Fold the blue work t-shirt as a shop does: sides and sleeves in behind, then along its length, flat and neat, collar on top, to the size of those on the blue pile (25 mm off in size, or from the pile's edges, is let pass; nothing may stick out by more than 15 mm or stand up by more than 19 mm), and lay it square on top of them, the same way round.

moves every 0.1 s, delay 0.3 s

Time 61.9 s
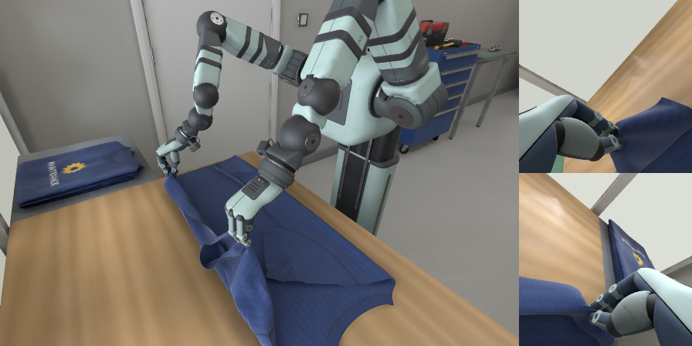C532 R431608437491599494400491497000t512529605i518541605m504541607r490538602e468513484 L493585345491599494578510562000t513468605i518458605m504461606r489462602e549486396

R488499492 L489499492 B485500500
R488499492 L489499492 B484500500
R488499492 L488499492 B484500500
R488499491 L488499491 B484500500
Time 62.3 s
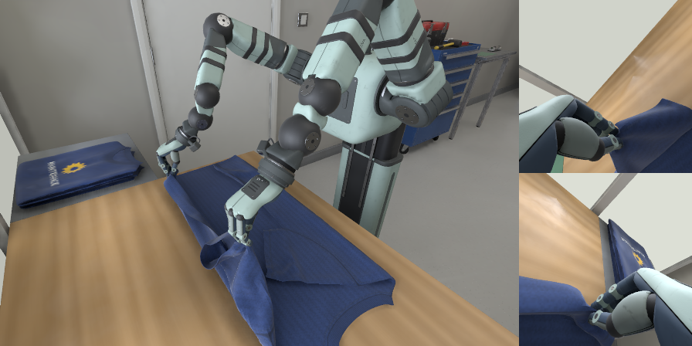C532 R431608437491599494400491497000t512529605i518541605m504541607r490538602e473514486 L493585345491599494578510562000t513468605i518458605m504461606r489462602e552488397

R488500491 L488499491 B484501499
R488500491 L488500491 B483501499
R488499491 L488499491 B483500500
R488498491 L489499491 B484500500
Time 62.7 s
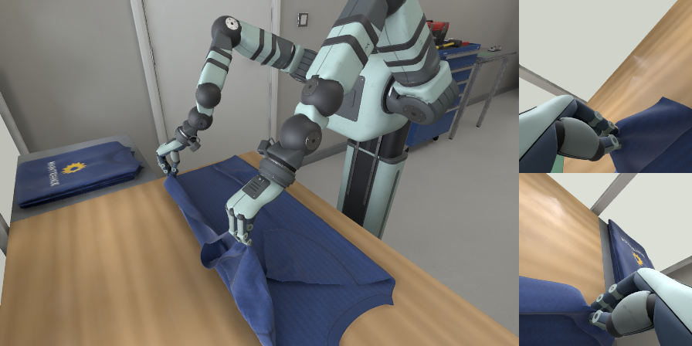C532 R431608438491599494400491497000t512529605i518541605m504541607r490538602e478516487 L494585345491599494578510561000t513468605i518458605m504461606r489462602e555491398

R488498492 L488499492 B484500500
R488500492 L488499492 B485500500
R489500492 L489499492 B485500500
R489499493 L490499493 B486500499
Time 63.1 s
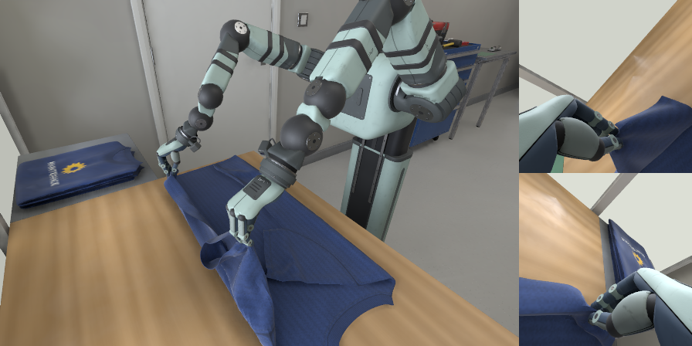C532 R431608437491599494400491497000t512529605i518541605m504541607r490538602e485519487 L494585345491599495578510561000t513468605i518458605m504461606r489462602e559495399

R491499493 L491500494 B487500499
R491499494 L492499494 B488500500
R492500495 L492499494 B489500500
R494499495 L493499495499499500500 B491500500
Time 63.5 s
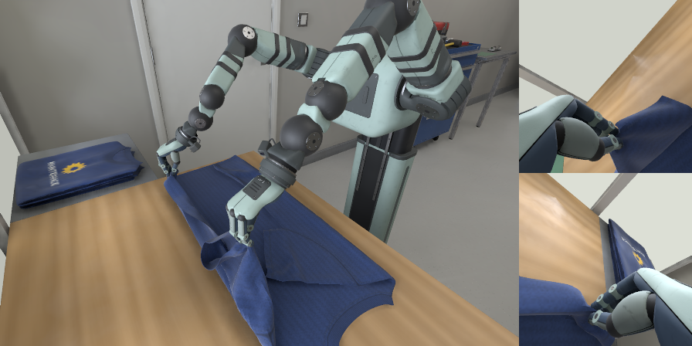C532 R431608438491599495400491498000t512529605i518541605m504541607r490538602e490522488 L494585345491599495578510561000t513468605i518458605m504461606r489462602e562498400

R495498496 L495499497 B492500500
R495499497 L496499498500500500500 B493500500
R496500498 L497499497 B494500500
R498499499 L498499498 B496500500
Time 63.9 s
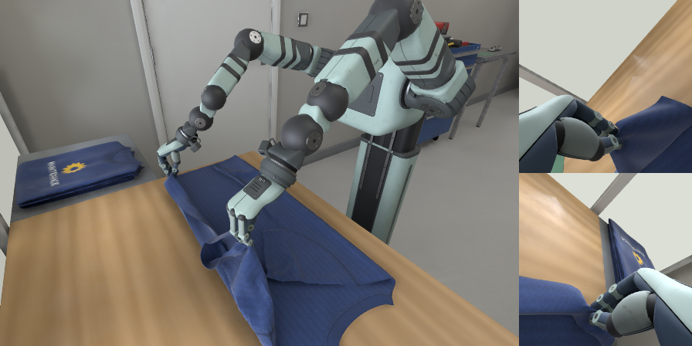C532 R431608438491599494400491498000t512529605i518541605m504541607r490538602e495525487 L494585345491599494578511562000t513468605i518458605m504461606r489462602e565501401

R500499499500499500500
R500499500
hold
hold
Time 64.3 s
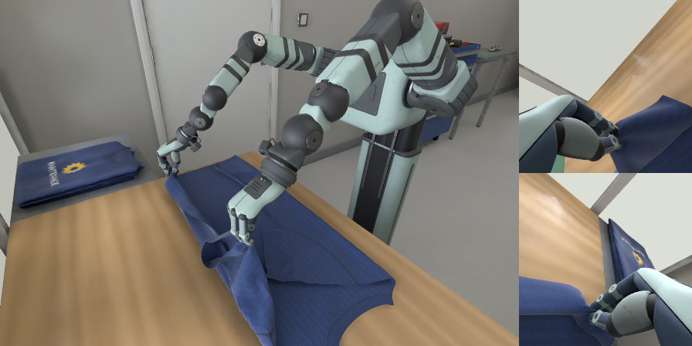C532 R432608438491599494400491498000t512529605i518541605m504541607r490538602e497526487 L494585345491599494578510562000t513468605i518458605m504461606r489462602e566503402

L501499501
hold
hold
hold
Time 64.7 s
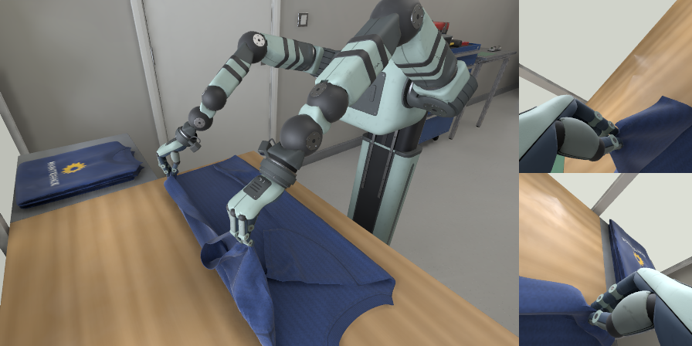C532 R431608438491599494400491497000t512529605i518541605m504541607r490538602e497526488 L494585345491599494578510562000t513468605i518458605m504461606r489462602e566503402

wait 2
R506499505 L515500511500501501500
R510499509499499501500 L528502520499502501500
R512499510499498502500 L533504523498502502500
R512500508499498502500 L531506522
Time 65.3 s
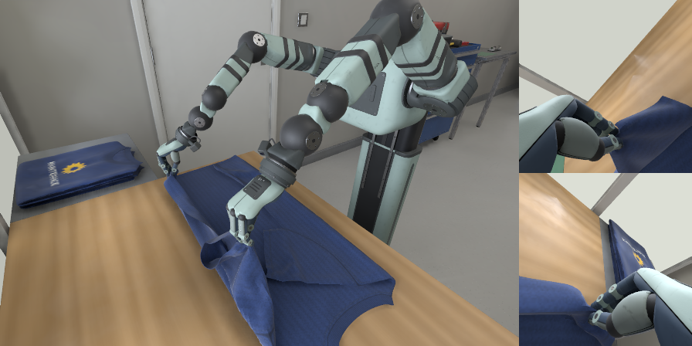C532 R431608438491599494400491497000t512529605i518541605m504541607r490538602e497526488 L494585345491599494578510562000t513468605i518458605m504461606r489462602e566503402

R510501506 L528510519499502501500
R509502505499499501500 L526513517
R508503504499498501500 L524514515500501501500
R508503504499498501500 L522513515500501501500
